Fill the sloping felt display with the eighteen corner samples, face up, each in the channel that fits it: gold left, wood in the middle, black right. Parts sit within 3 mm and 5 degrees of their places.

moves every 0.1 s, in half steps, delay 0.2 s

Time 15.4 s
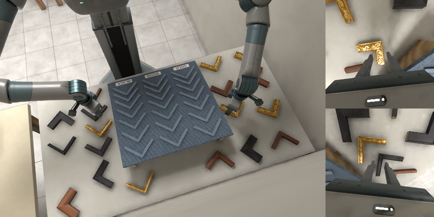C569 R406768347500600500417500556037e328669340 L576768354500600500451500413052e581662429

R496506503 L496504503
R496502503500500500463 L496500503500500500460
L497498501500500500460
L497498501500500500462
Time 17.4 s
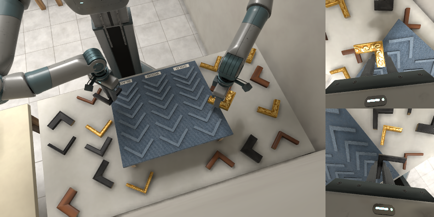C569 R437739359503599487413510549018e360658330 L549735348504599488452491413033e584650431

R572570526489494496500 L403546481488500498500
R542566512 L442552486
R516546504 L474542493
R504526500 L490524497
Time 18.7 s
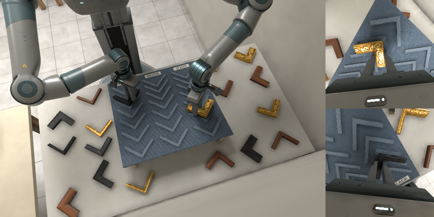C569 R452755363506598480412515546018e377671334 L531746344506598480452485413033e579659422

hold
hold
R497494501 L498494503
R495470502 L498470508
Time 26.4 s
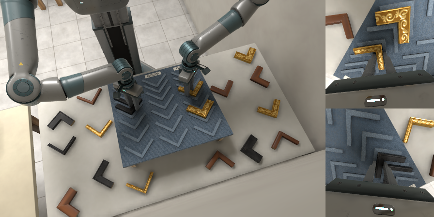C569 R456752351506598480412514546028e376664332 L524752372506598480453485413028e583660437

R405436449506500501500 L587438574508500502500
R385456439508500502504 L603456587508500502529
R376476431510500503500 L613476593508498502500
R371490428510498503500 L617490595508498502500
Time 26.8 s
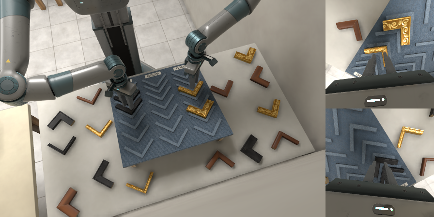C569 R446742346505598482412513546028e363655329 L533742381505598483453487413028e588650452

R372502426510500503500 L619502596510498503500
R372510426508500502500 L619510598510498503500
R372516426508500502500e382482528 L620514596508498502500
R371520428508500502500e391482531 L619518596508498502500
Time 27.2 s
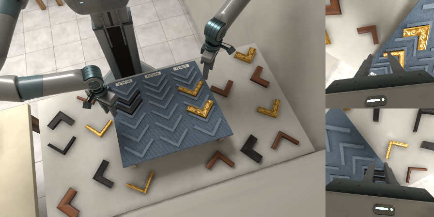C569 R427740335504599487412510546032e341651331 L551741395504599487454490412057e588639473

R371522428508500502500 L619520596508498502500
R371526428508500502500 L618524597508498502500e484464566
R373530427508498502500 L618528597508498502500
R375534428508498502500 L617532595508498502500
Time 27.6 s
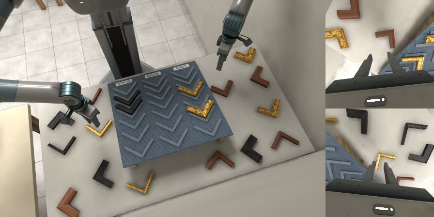C569 R408744324503600491411506546032e324648336 L570744409502600492455494411057e586630486

R374538430507500504500 L615536594508498502500
R376542431507500504500 L613540593508500502500
R381548434507500504500e461510524 L611546589509500500500
R393554441508500502500e474512518 L601550581507500499500
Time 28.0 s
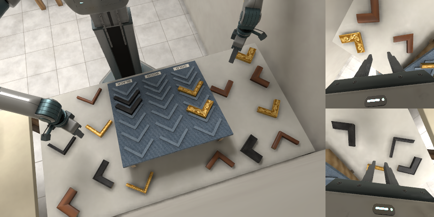C569 R389749312501600496411503546032e312649342 L588749424500600496456497410057e584627492

R420558458 L573556561
R454558477502500501500 L543558538503498499500
R478544490 L518542517
L507524508
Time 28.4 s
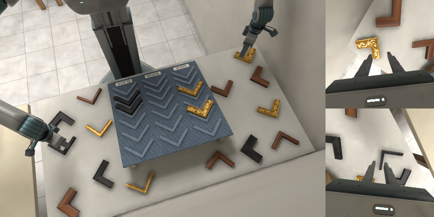C569 R373757304500600500411500546032e309651344 L603758435499600499456499410057e585628490

hold
L498500503
hold
hold
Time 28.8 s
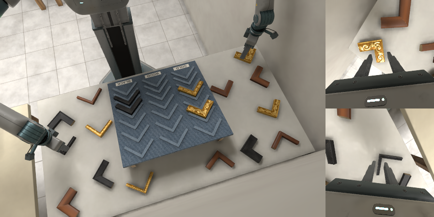C569 R372762303500600500411500546032e310653344 L605762437500600500457500410057e585630489

R499522502 L496520503
R501542503 L494540503
R501554503 L494550503
R499546502 L495546502
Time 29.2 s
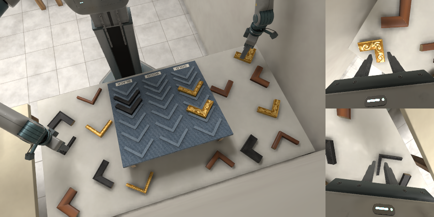C569 R372763303500600500411500546032e311654344 L605763437500600500457500410057e586631487

R497532501 L499530502
hold
hold
R498500503500500500468 L498498503500502500460
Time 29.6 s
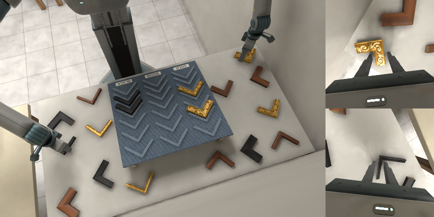C569 R372770303500600500411500546032e312658344 L604771437500600500457500410057e587634484

L496498503500502500460
L497498501500500500460
L497498501501500498490
R497494501 L497492501500500500490
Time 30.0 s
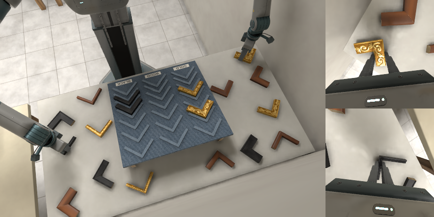C569 R372771303500600500411500546013e312658344 L604771437500600500456500410038e587634484

R499476502 L497468498500500500490
R500452504 L494438494
R512424516498500499500 L481408473498500499500e489466540
R528406532 L463394447497500498500e488474542
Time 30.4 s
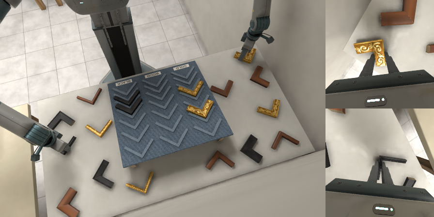C569 R372769303500600500411500546013e312657344 L604769437500600500456500410038e586632485

R548406550497500498500 L446394420e492482523
R565414564497500498500 L436406401494502499500e499498502
R579432576495500497500 L428422387494502499500
R587446583495500497500 L423434379494502499500
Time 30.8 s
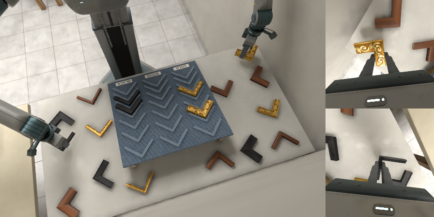C569 R377756308500600498411501546013e309650344 L599754429501600499456499410038e585629490

R591458587495500497500e538494477 L419444375494500499500
R592466590495500497500e550498473 L418452372492502498500
R592474594494500499500e559502469 L416458371492502498500
R593482595492500498500 L414462370492502498500
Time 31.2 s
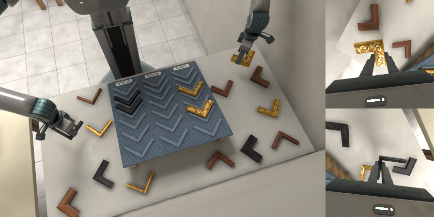C569 R391748320501600495411504546013e314648341 L587744410501600496456497410038e586632484

R593486595492500498500 L413466369492500498500
R594490594493500496500 L413470369492500498500
R594494594493500496500 L414472367492502498500
R594496594493500496500 L414476367492502498500e499546374
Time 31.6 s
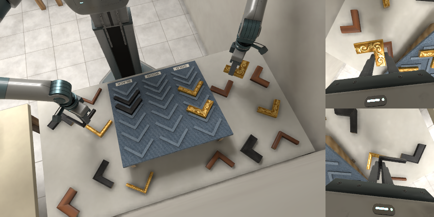C569 R405745334502600491411506546013e325651336 L575738390502600492455494411038e589639470

R596500595493500496500 L414480367492502498500e493542368
R596502595493502496500 L414482367490502497500e486540364
R596506595495502497500 L412484366e479538360
R596510595493500496500 L412488366491502495500
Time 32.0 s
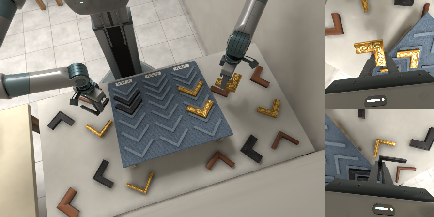C569 R420744348504599487411509545013e342657332 L562735369503599488454491412038e588646451

R594512594493500496500 L412490366491500495500
R593518593493500496500 L412496366490500497500
R588526588493500496500 L414502370492500498500
R580534579e621554526 L420512380492502498500
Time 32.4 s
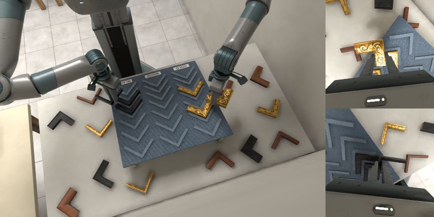C569 R435746362505598483412512546013e362666332 L549734348505599484453488412038e584652430

R555542553497500498500 L440526407
R531544526497500498500 L462538440e466524438
R510534510 L483534470e478518465
hold
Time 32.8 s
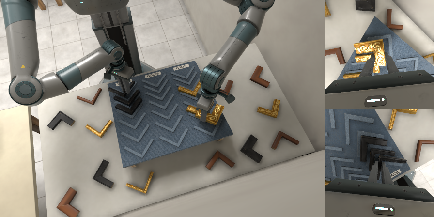C569 R447752373506598481412514545013e377674336 L538737330506598481452486413038e576657414

R498508503
hold
hold
hold
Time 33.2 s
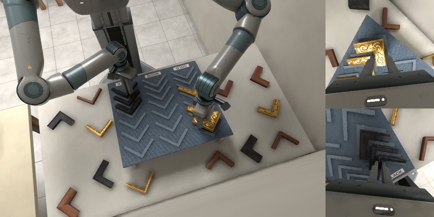C569 R448755374506598480412515545013e378675336 L536740327506598480452485413038e575658412

R498504499 L497498501
R499512497500502500500
R499518497
R499518497500502500510
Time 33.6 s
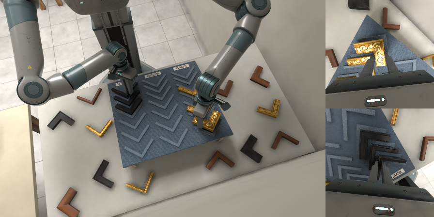C569 R448756373506598480412515545013e378676336 L536741327506598480452485413038e575658412

R498512499500500500505
R498506499
hold
R497496501
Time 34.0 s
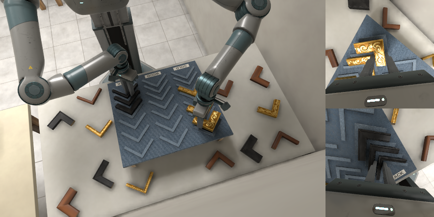C569 R448759373506598480412515546018e377677337 L536741327506598480452485413038e575658412

R494476503
R485452506502500501500
R457438504505498503500
R424438501509494505500
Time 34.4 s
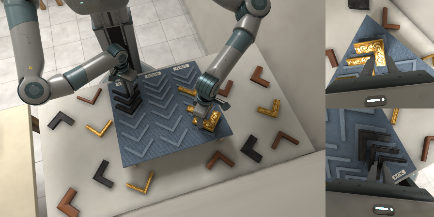C569 R448756373506598480412514546018e377676336 L536741327506598480452485413038e575658412

R391456499511492504500
R372474495513492505514
R363494495515492506500
R359506495517492507500
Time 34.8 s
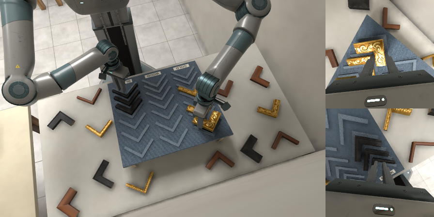C569 R435749373505599485411511543023e364669333 L536741327506598480452485413038e575658412

R361520496517490507500e348470514
R363530495515490506500e349472524
R372542495513492505500e362480531
R387552497511492504500
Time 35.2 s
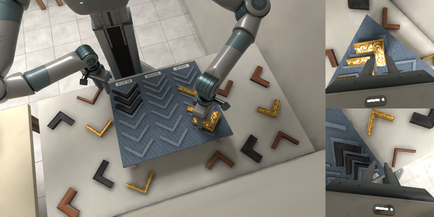C569 R413751372502600494408504540032e341665335 L536741327506598480452485413038e575658412

R420558499510496503500
R454556500
R481540501
hold
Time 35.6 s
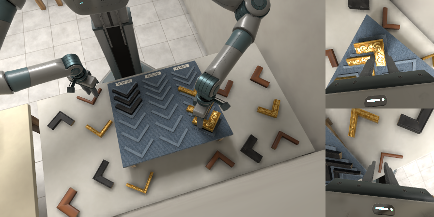C569 R399759371500600500407500537032e325665340 L536740327506598480452485413038e575658412

R497508501
hold
hold
hold
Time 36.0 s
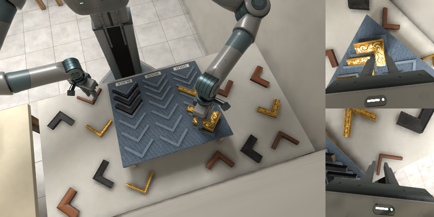C569 R399762371500600500407500537032e325667340 L536741327506598480452485413038e575658412

R497520501 L498504503
R497540501500498500500 L497512501500498500500
R497550501 L497518501
R499546502 L498518499
R499530502
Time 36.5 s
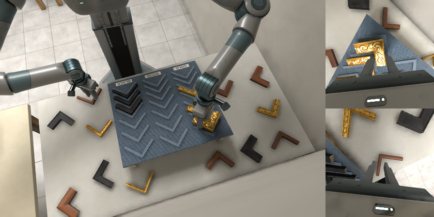C569 R398766371500600500407500537032e325669341 L536742327506598480453485413038e575659412

hold
hold
R497500501498500499468 L499498502500500500510
L499498502500500500505
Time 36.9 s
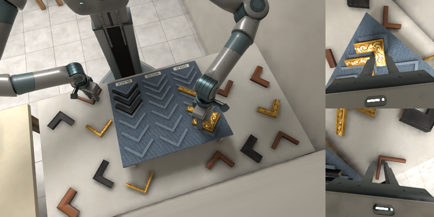C569 R398770371500600500407500536032e325672342 L536744327506598480453485413038e575660412

hold
hold
R499496502 L499494502
R499480502 L499472506
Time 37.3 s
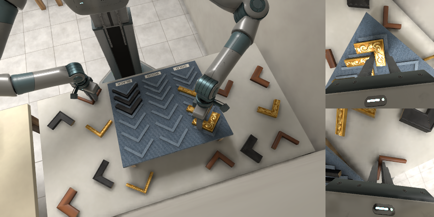C569 R398771371500600500407500536013e325672342 L536744327506598480453485413043e575660412

R502462501 L506448515501504498500
R510436503e510462483 L526432535502516497500
R522420505e523454474 L552432559506530494500
R543414510497502501500 L572448577507540495500
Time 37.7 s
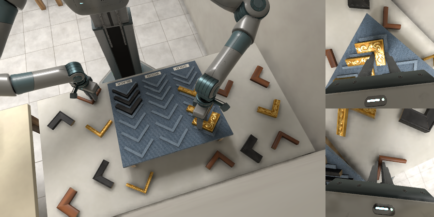C569 R399768371500600500407500536013e325669341 L537740328506598480452486413043e576657414

R561418513496502500500 L586466584508546493509
R577428518496504500500 L590486589510548494500
R588440519494504499500 L592498590510550494500
R597452519494504499500 L592506590510550494500
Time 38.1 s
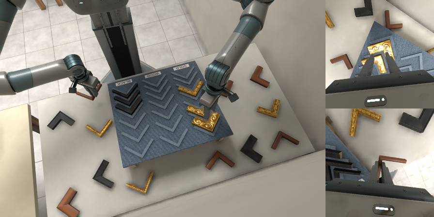C569 R405755372500600498407501537013e333664336 L548732339506598483435490425052e583651427

R601460520493504496500 L589510591509550496500
R605468522493504496500e626504483 L589512591507550495500
R606474522493504496500e626502488 L589516591507550495500
R606482522493504496500 L591518592507550495500
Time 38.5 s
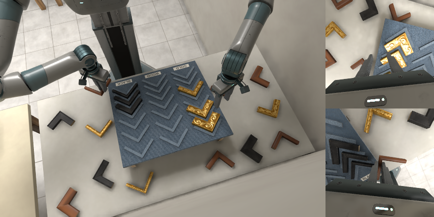C569 R420748374501600495408503539013e352665333 L562733352504599486417496444052e587647442

R609486522493504496500 L591522592509550496500
R609490522493504496500 L591524592509550496500
R609492522493504496500 L590524589509552496500
R609496522493504496500 L589528591506552497500
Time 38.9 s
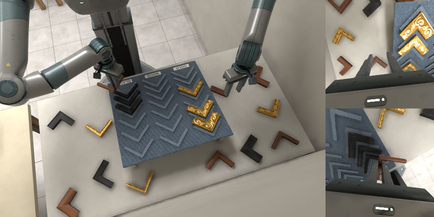C569 R437745377502600491409506541013e371666332 L576737366503599489405499468052e589644455

R608498523493504496500 L590528589506552497500
R608502523493504496500 L591532592508550498500
R606504522491504495500 L591532592508550498500
R607508521491504495500 L591534592507550499500
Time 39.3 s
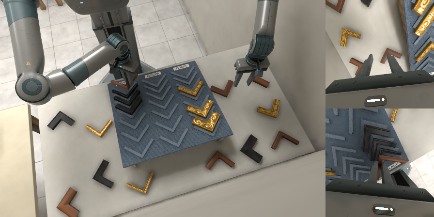C569 R454744381503599488410508543013e389669336 L591741379502600493400502496052e589641465

R607510521491504495500 L590536589507550499500
R607516521 L592540590505550498500
R605520522493502496500 L590544589505552498500
R591528518493502496500 L588548588505550498500
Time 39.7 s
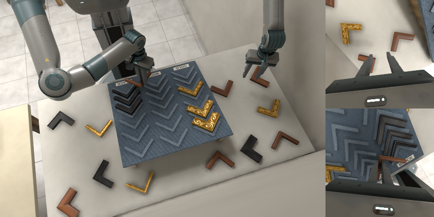C569 R471746384504599484411511544013e405670342 L605747393501600496403501522052e589640470

R574536516 L581552581504546500500
R548540508496502495500 L557556562504534500500
R525540500 L534556537
R508528498 L514540517
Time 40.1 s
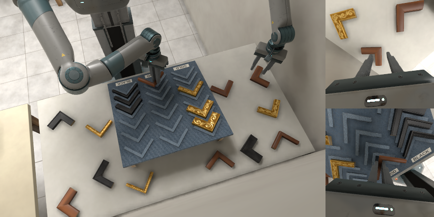C569 R485751386505598480412514545013e416673348 L619755406500600499412500547052e588641471

L503522506
L499506502
hold
hold
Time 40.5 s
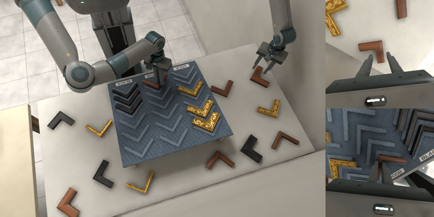C569 R488755386507598480412515545013e416675349 L622762409499600500415500552052e588643469

hold
R497506501501500503500 L498518503
R497512498 L499538506501502498500e500518475
R497518496 L499550506e500524468
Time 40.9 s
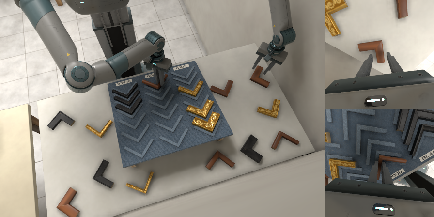C569 R488755386507598480412515545013e416675350 L622762409500600500415500552052e588643469

R499518497 L500544504e500522468
L499528502
R497506501
hold
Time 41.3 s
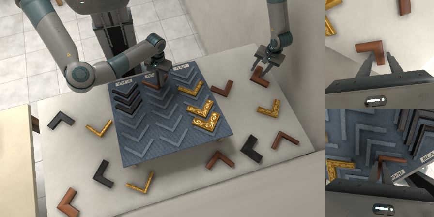C569 R488758385505598480412514545013e416676350 L622769410500600500415500553052e588646465

R496500503500500500510 L496500503500500500460
R497500501500500500505 L497498501500500500460
L497498501500500500467
hold
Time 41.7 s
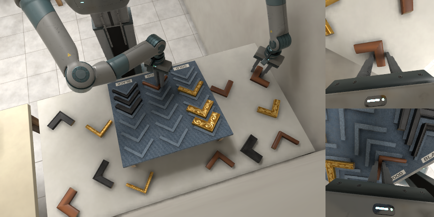C569 R488759385505598480412514545021e416677350 L622771410500600500415500553033e588646465

R499494502 L497492501
R498480503 L494470499
R494460503500502500500 L488442498500498500500
R482442488501508498500 L463416489498492499500
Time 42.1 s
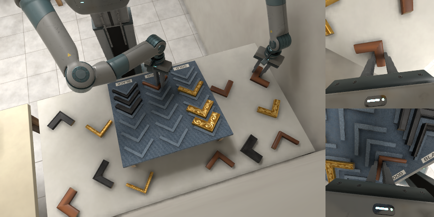C569 R488758385505598480412514545018e416676350 L622770410500600501415500553033e588646465

R468432466502514497500 L434402479497484501500
R454436443505522496500 L402408466496476500500
R447444427505526496514 L382420457496472500500
R440454414506530497500 L369436452496468500500
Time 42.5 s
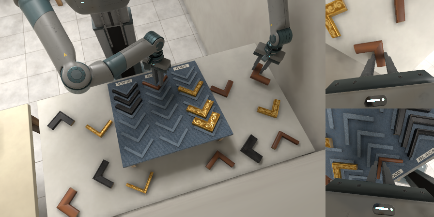C569 R485749382505598481415515551018e412672346 L615757407501600499412501547033e588640472

R438462410506532497500 L363448449495468502500
R436468410506534497500 L361458450495466502500
R436472410505534496500 L358464451495466502500
R434476409505534496500 L356468450495466502500
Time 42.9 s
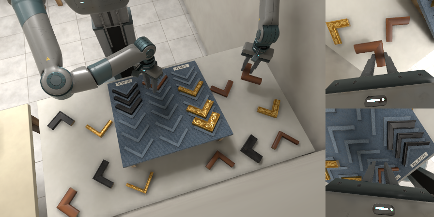C569 R476743368505599484425514564032e398668338 L595748399502600497405502531033e588637475

R434478409505534496500 L356472450495466502500
R432480408506534497500 L354476449495466502500
R433482406505534496500 L354480449495464502500
R433484406505534496500 L354482449495464502500e503528421
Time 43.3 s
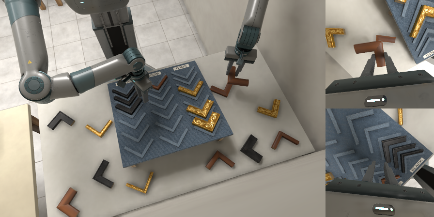C569 R466740354504599486438513577032e383666334 L573744391502600494401503513033e589640470

R432484408504534497500 L354484449494464503500e498534409
R432486408505534498500 L355484447494466503500
R432486408505534498500 L354486449495466504500
R434488409505534498500 L354488449495466504500
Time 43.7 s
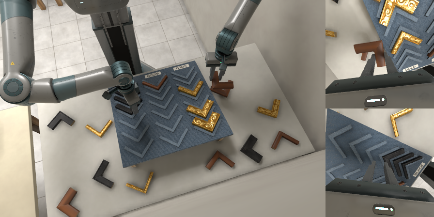C569 R456738339503599488454512588032e370664331 L551742383502600492400502494033e589645458

R433488406504534497500 L354490449494464503500
R433490406504536497500 L355490447494464503500
R433490406504536497500 L354492449494464503500e456554361
R432490408505536498500 L354492449494466503500
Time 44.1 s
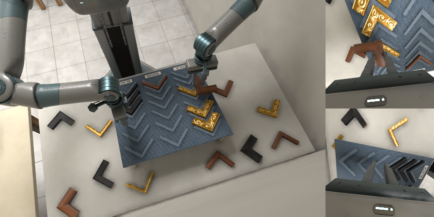C569 R446736324502600491470510595032e359662331 L529741375502599490403500476033e586653440

R432490408505534498500 L354494449494466503500
R432492408505534498500 L354494449494466503500
R432492408504534497500 L354496449494466503500
R432492408503534499500 L354496449494466503500e401562365
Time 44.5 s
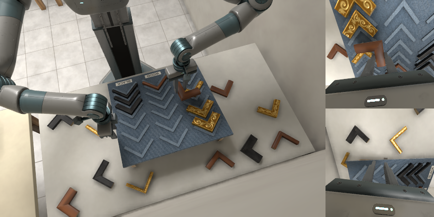C569 R436735309502600494489506599032e352660331 L507740366503599487409497458033e577662418

R432492408503534499500 L354498449494466503500e394556370
R437494412503532499500 L356498450493466505500e389550379
R443494421503530499500 L364498452494468506500
R454496435503524499500 L384498461495472504500
